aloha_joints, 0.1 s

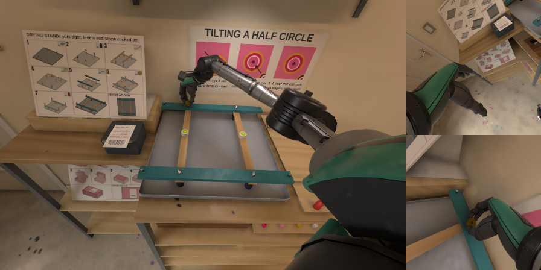R joints 74 42 -59 53 68 -56 -2, 689 -365 90, 0 0 -100, 99 13 0, 19, tips 15 31 124, 24 65 125, 6 65 124, -10 43 56, -22 41 51. L joints 57 105 -44 130 98 -54 9, 398 323 218, 0 -1 -100, -93 37 0, 96, tips 15 12 123, 21 -106 124, 4 -106 125, -13 -107 122, -28 -104 102. Torso joints 279. Base. Head -33 38. Camera 111 -47 490, 60 -43 -67, -54 -84 5
[0.995, 1.829, -0.767, 2.261, 1.710, -0.948, 0.152, 1.00, 0.015, 0.012, 0.123, 0.021, -0.106, 0.124, 0.004, -0.106, 0.125, -0.013, -0.107, 0.122, -0.028, -0.104, 0.102, 1.286, 0.736, -1.026, 0.925, 1.194, -0.983, -0.028, 0.20, 0.015, 0.031, 0.124, 0.024, 0.065, 0.125, 0.006, 0.065, 0.124, -0.010, 0.043, 0.056, -0.022, 0.041, 0.051, 0.279, 0.000, 0.000, 0.000, -0.574, 0.663]

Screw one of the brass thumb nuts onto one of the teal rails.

[0.995, 1.827, -0.766, 2.260, 1.709, -0.949, 0.153, 1.00, 0.015, 0.012, 0.123, 0.021, -0.106, 0.124, 0.004, -0.106, 0.125, -0.013, -0.107, 0.122, -0.028, -0.104, 0.102, 1.284, 0.734, -1.025, 0.922, 1.194, -0.979, -0.030, 0.22, 0.015, 0.029, 0.124, 0.023, 0.066, 0.125, 0.006, 0.066, 0.124, -0.010, 0.043, 0.056, -0.021, 0.041, 0.052, 0.279, 0.000, 0.000, 0.000, -0.573, 0.663]
